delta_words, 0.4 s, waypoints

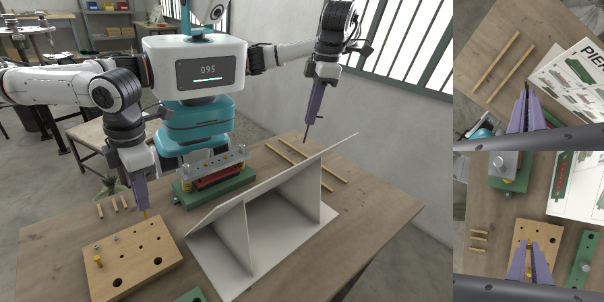R -174 400 358, 0 100 -1, 59 -1 -81, 11. L 256 300 601, 0 100 -1, -14 -1 -99, 4. Base. Camera 539, 2 58 82, 100 -4 0

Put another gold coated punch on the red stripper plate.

R right 82 up 34 away 110 tipaway 0 close 11 L right 0 close 4 B500500500
